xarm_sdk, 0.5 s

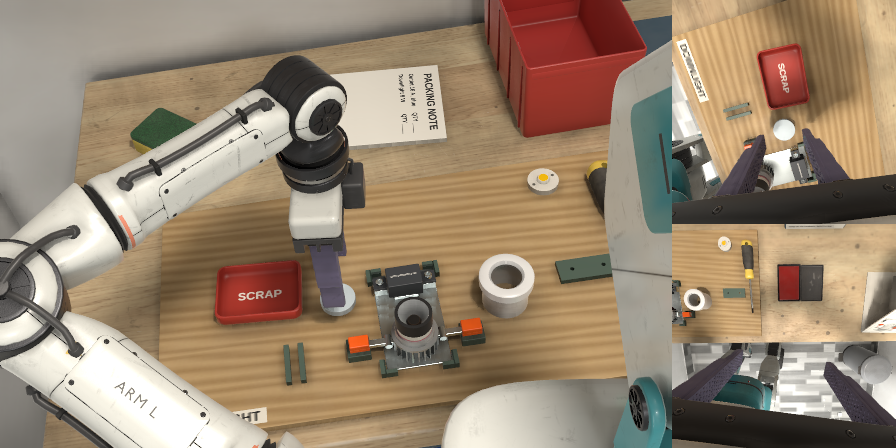R 326 -180 263, 0 0 -100, 0 -100 0, 128. L 399 280 75, 0 0 -100, 100 3 0, 58. Camera -187 160 871, 63 12 -77, 5 -99 -11
right.set_servo_cartesian([325.8, -180.4, 262.5, -179.9, 0.0, 0.0])
right.set_gripper_position(850)
left.set_servo_cartesian([399.3, 279.8, 74.7, 180.0, -0.1, 91.7])
left.set_gripper_position(385)

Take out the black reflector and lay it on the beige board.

right.set_servo_cartesian([325.8, -180.3, 262.5, -179.9, 0.0, -0.1])
left.set_servo_cartesian([354.0, 209.0, 99.1, 180.4, -0.2, 91.7])
left.set_gripper_position(399)
